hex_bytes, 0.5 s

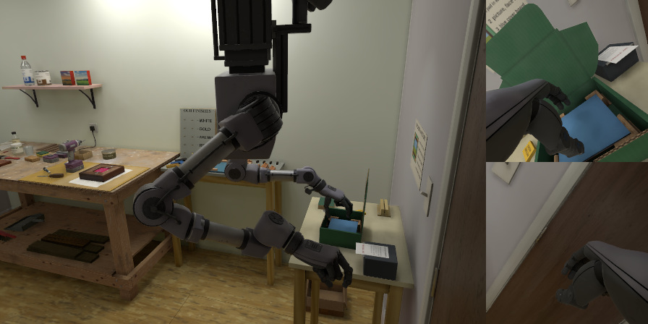R 224 589 735, 38 91 -18, 83 -42 -37, 28, tips 15 26 125, 22 68 125, 5 68 125, -11 40 66, -27 38 59. L 396 714 1335, 21 97 -8, -90 22 37, 70, tips 15 -3 125, 24 -88 126, 5 -88 126, -11 -40 66, -27 -37 59. Base. Camera 811, -1 32 95, 100 4 0

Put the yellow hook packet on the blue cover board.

800800800800800800B5A8008008008008008008008008008008008008008008007FB8849186528028004547FE7DF801800800800800800800800800800800800800800800800
